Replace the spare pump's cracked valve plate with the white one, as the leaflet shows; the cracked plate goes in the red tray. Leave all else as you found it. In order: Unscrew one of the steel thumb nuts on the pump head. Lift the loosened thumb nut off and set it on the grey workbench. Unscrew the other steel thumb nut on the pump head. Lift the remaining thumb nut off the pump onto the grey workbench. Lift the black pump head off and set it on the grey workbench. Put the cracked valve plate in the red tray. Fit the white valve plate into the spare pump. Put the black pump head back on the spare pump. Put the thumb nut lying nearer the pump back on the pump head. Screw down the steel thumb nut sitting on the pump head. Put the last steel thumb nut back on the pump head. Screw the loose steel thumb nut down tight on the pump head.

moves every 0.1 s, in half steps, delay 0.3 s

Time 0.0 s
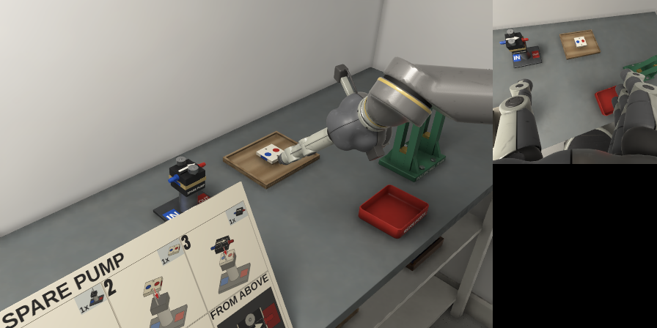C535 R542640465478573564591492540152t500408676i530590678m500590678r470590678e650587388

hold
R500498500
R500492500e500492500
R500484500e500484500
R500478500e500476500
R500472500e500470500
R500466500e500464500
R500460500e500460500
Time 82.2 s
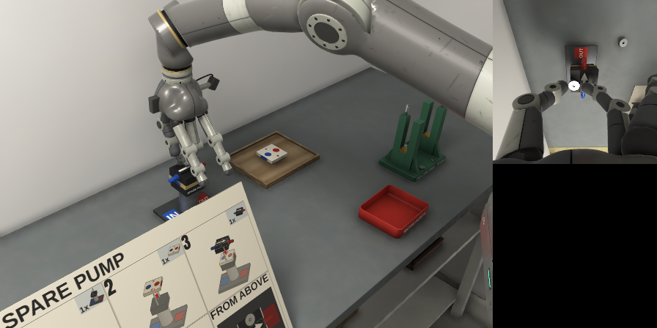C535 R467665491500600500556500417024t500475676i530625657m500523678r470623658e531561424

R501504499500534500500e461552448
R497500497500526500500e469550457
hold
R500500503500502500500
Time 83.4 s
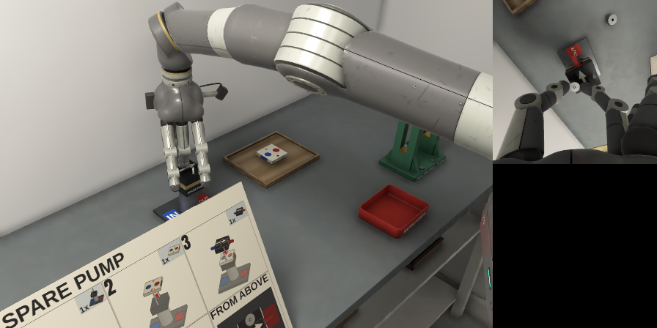C535 R467665491500600500524500403017t500478677i530625657m500519678r470623658e524572414

Rt500509497i500493506m500491496r500493506
Ri500493506m500491496r500490508
R501500499500480500500t500509497i500492506m500490496r500490508
R501500499500438500500i500492506r500492506
R501500499500406500500i500492506r500495504
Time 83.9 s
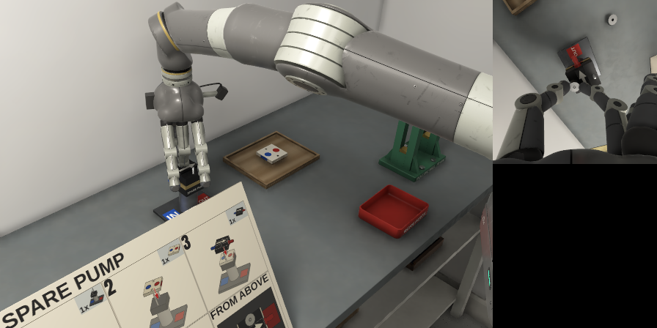C535 R467666491500600500524500403015t500479676i530619662m500518678r470618663e524572414

R501500499500396500500i500492505m500491497
R501500499500396500500i500492505r500498501
R503500500500394500500
R503500500500390500500i500493504r500501499
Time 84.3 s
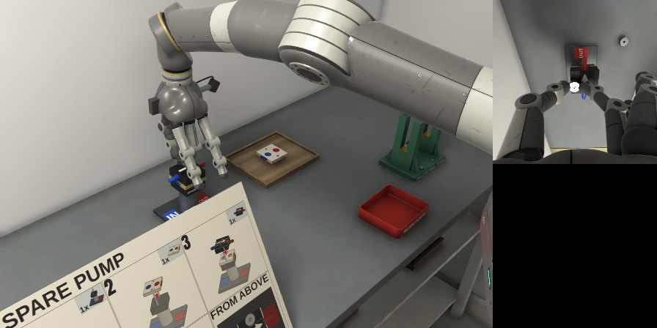C535 R467666491500600500576500435015t500479676i530610669m500517678r470609670e526568417

R503500500500390500500
R501500501500390500500
R501500501500390500500i500497501r500504497
R501500501500390500500
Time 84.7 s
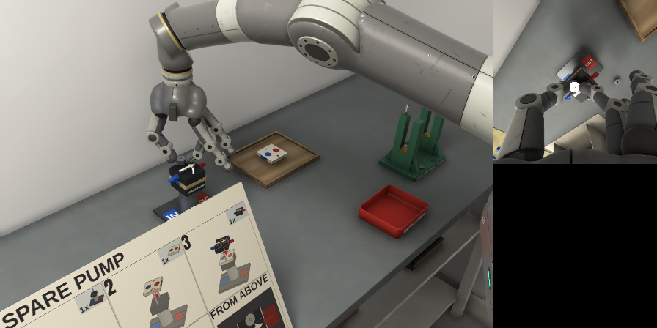C535 R467666492500600500599500513015t500479676i530601674m500517678r470604673e529563422

R501500501500390500500i500497501
R500500500500392500500i500496501
R500500500501392499500
R501500501501392499500
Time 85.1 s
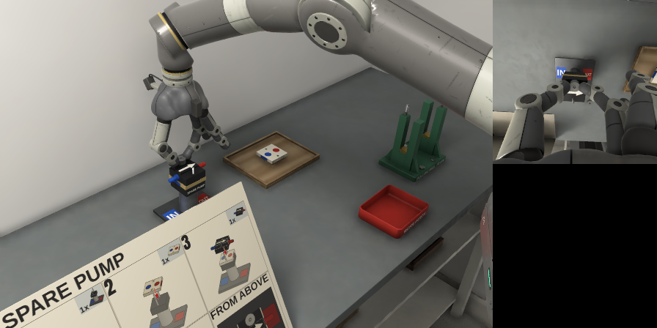C535 R467666492499600500556500583015t500479676i530598675m500518678r470602674e533560427

R501500501500394500500
R500500500500394500500
R500500500500396500500
R500500500499396499500
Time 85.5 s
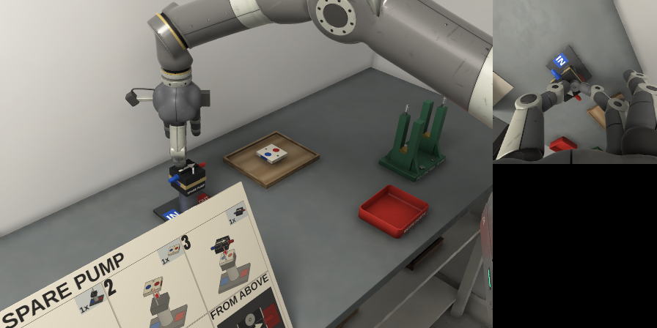C535 R467666492500600500476500597015t500480676i530594676m500518678r470602674e536558432

R500502500499396499500
R500502500500398500500
R500500500500396500500
R500500500500396500500
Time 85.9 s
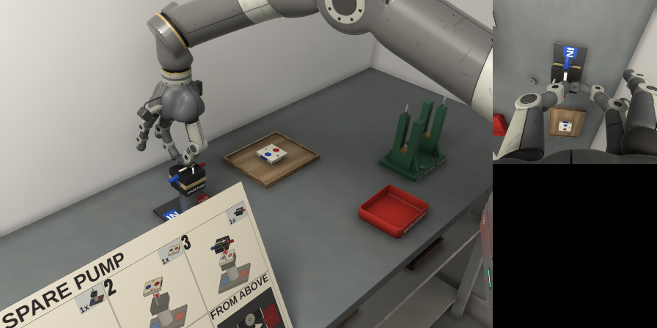C535 R467666491500600500413500550015t500480676i530594676m500518678r470602674e539558437

R500502500500396500500
R499500499500396500500
R499500499500396500500
R501502499500396500500
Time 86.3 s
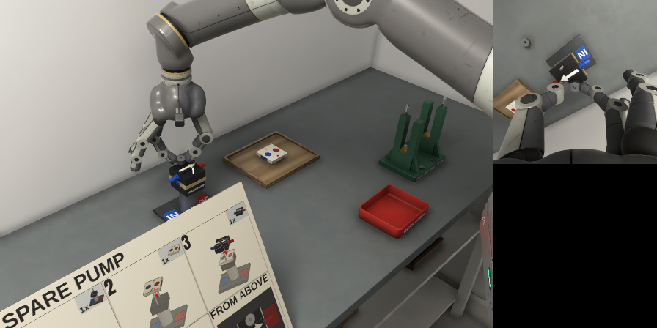C535 R467665491500600500404500472015t500480676i530594676m500518678r470602674e543558441

R500502497500396500500
R500500497500396500500
R501502499500398500500
R501502499500400500500
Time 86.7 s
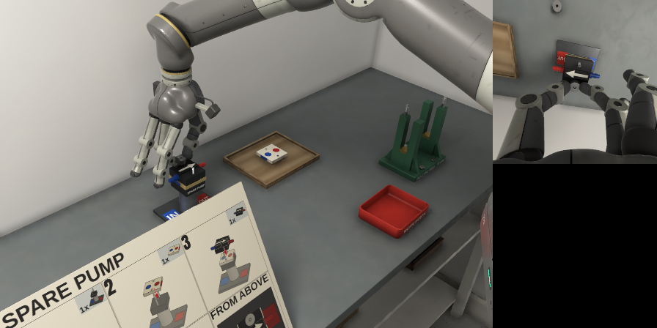C535 R467665491500600500454500411015t500480676i530594676m500518678r470602674e545558445

R501500499500414500500
R501502499500444500500
R501502499500468500500
R501500499500478500500
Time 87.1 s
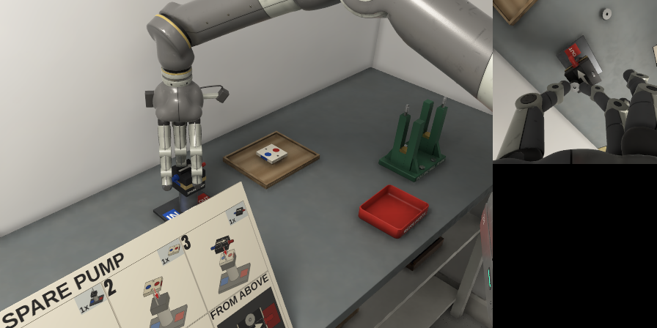C535 R467665491500600500526500404015t500480676i530594676m500518678r470602674e548559448

R501502499500480500500
R501502499500478500500
R501500499499478499500
R501502499499480499500
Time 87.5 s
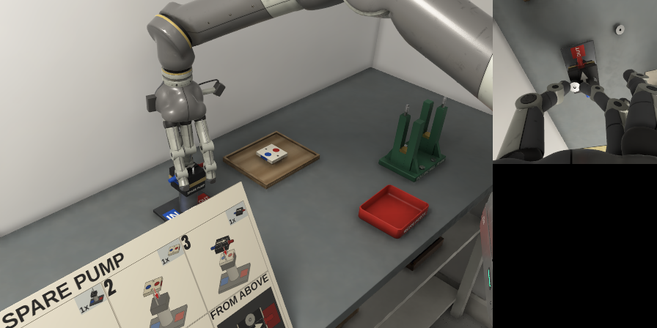C535 R467665492500600500546501411015t500480676i530594676m500518678r470602674e549559449

R501502496500480500500e509504511
R503504494500478500500t500507498m500489496e524518533
R501502499500484500500e527524539
hold
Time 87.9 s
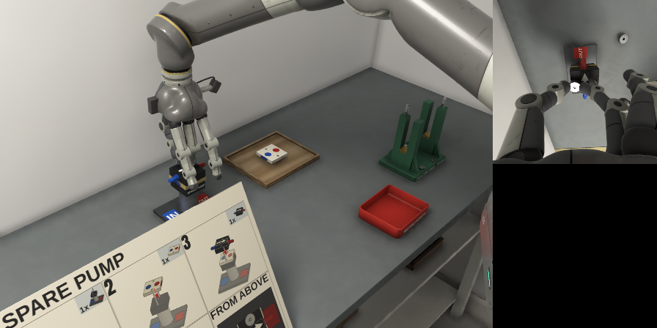C535 R467665491500600500561500421015t500480676i530594676m500518678r470602674e550560451

hold
R501502499500500500500
hold
hold
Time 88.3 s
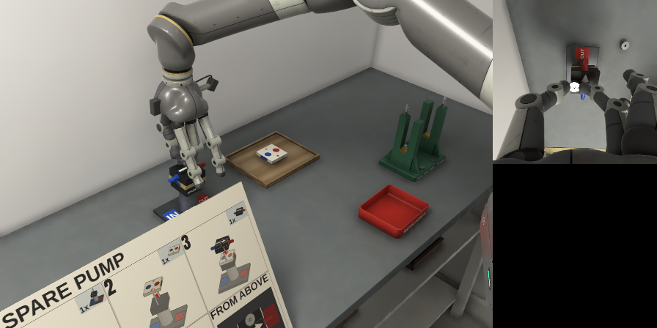C535 R467665491500600501567501425015t500479676i530594676m500517678r470602674e553562455

R501500499t500504499m500495499r500503498
R501498499499508499500t500501500m500499500r500501500
R501496499499542499500t500499500m500502500
R499496499500580500500t500497500m500503500
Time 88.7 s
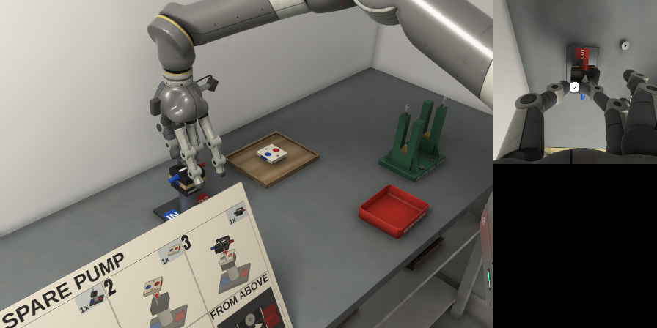C535 R467665491500600501567501426015t500479676i530594676m500517678r470601674e553562455

R500494500500598500500t500497499m500504499e497492492
R500492500500600500500i500502499m500503500
R499494501500600500500t500498499i500506498r500504498
R497498500500600500500t500499500i500514493r500512492
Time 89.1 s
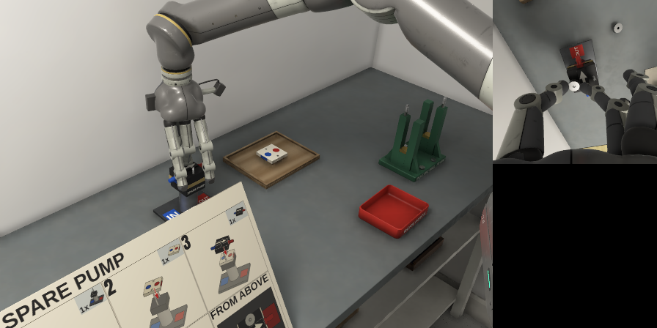C535 R467665491500600500521500402021t500476677i530594676m500520678r470602674e552561454

R500500500500598500500i500517491r500515489
R501498501500598500500t500501500i500516490r500510493
R500498500500600500500i500515489m500501500r500513490
R497500500500600500500i500512491e495498490
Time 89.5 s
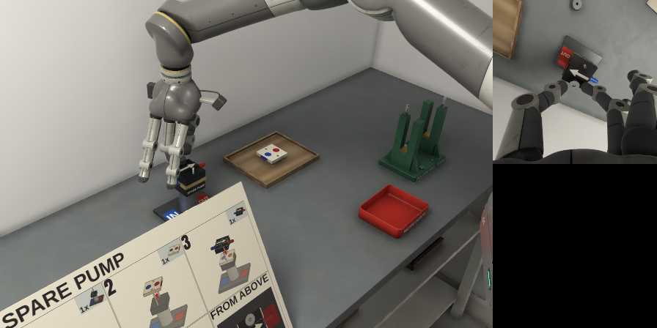C535 R467664491500600500447500415025t500474676i530607670m500522678r470610669e550560451

R497500500500598500500i500508493r500509493
R501500501500598500500i500504496
R501498501500598500500r500503497
R500500500500600500500i500502499r500502498
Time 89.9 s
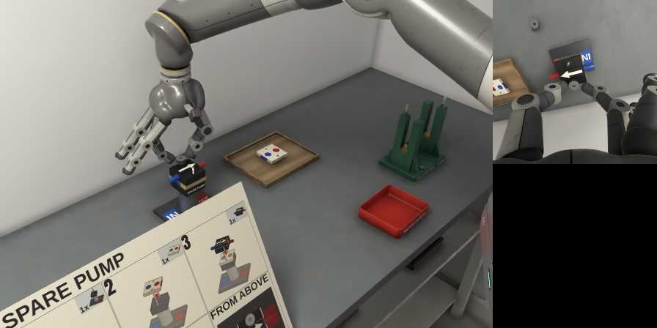C535 R467664491501600500403500476025t500475676i530623659m500523678r470621660e548559448

R501500501500602500500
R500500500500604500500
R501500501501604501500
R500500500501604501500
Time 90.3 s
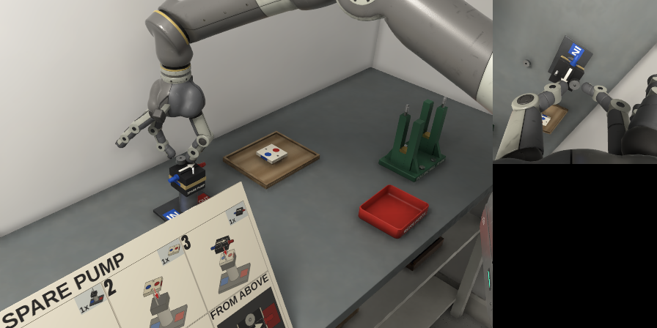C535 R467664492501600500414501551025t500475676i530625656m500523678r470624657e545558445

R501500499500604500500
R500500500500604500500
R500500500500602500500e494498486
R503500500500602500500
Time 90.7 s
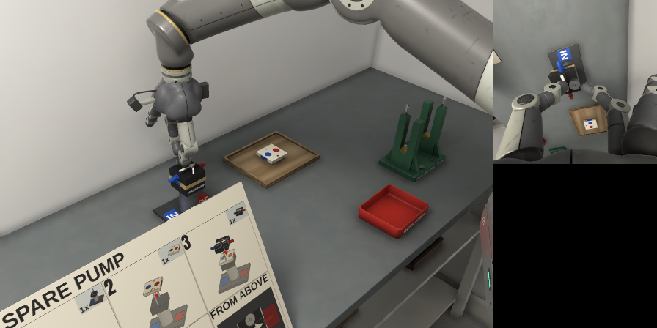C535 R467664492500600500478500598025t500475676i530625657m500523678r470624657e542557440

R503498500500604500500
R500498500501604501500
R499500499501604501500
R501500499500604500500
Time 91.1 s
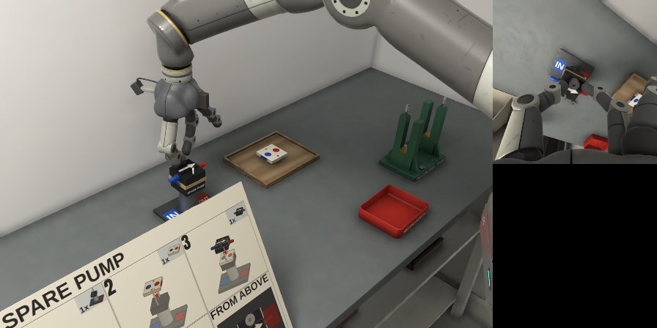C535 R468664492500600500555500584025t500475676i530625657m500523678r470624657e540557437

R501500499500604500500
R500500497500604500500
R500502497500602500500
R500502500500602500500
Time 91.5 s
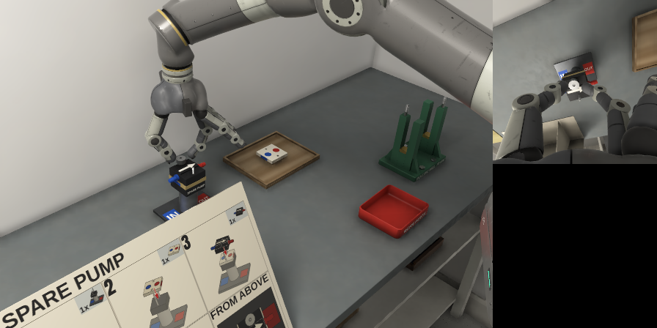C535 R468664492500600500598500518025t500475676i530625657m500523678r470624657e537557431

R500504500500604500500
R500504500500600500500e488510483
R500504500500576500500
R500504500500548500500
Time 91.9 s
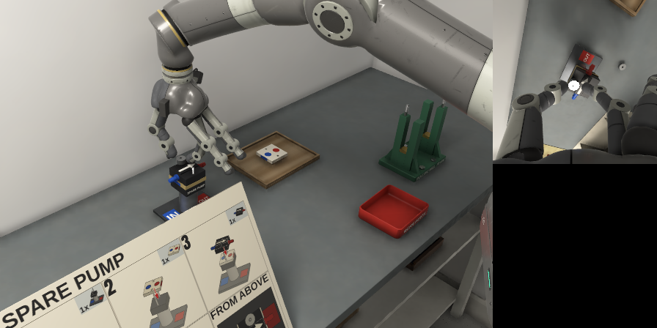C535 R467664491500600500581500442025t500475676i530625657m500523678r470624657e533559426

R501504499500536500500
R501504499500534500500e481518474
R501504499500532500500e467536456
R500504500501532499500e461554448
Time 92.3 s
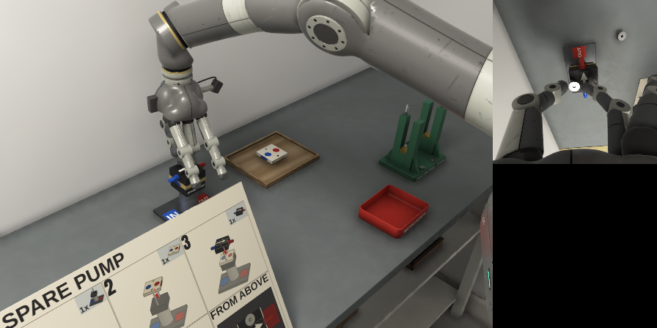C535 R467665491500600500547500412025t500475676i530625657m500523678r470624657e531561424

R497500500500526500500e469552457
hold
hold
hold
